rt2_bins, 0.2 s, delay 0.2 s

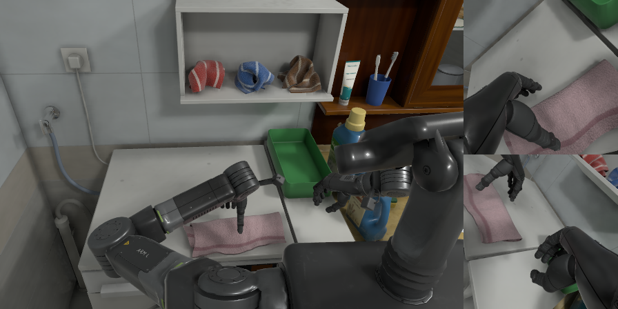R 459 -78 102, 16 19 -97, 65 72 25, 20, tips 15 29 124, 21 64 125, 4 64 125, -12 65 122, -27 67 110. L 459 174 65, -10 -1 -99, -98 -16 10, 94, tips 15 8 124, 21 -99 126, 4 -102 125, -13 -103 122, -27 -101 104. Base. Camera -252 249 786, 81 -7 -58, -6 -100 3

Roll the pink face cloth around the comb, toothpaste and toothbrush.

0 128 128 128 128 128 128 201 128 128 128 128 128 128 128 128 128 128 128 128 128 128 128 128 126 117 129 124 126 3 128 128 128 128 128 128 128 128 128 128 128 128 128 128 128 128 128 128
